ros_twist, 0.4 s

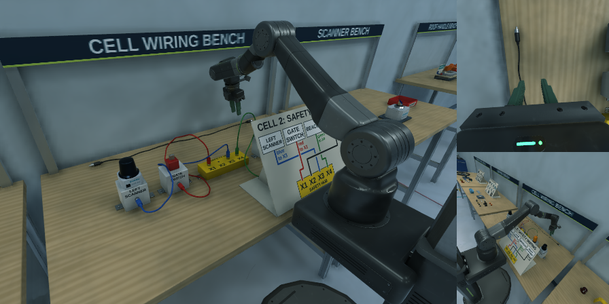R 777 -140 108, 1 -21 -98, -100 -1 -1, 33. Base. Camera -140 584 553, 69 -51 -51, -59 -81 2

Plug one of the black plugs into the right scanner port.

twist: {linear: {x: 0.000, y: 0.001, z: 0.000}, angular: {x: 0.00, y: 0.00, z: 0.00}}
gripper: {position: 0.033}
cmd_vel: {linear: {x: -0.005, y: -0.118}, angular: {z: 0.000}}
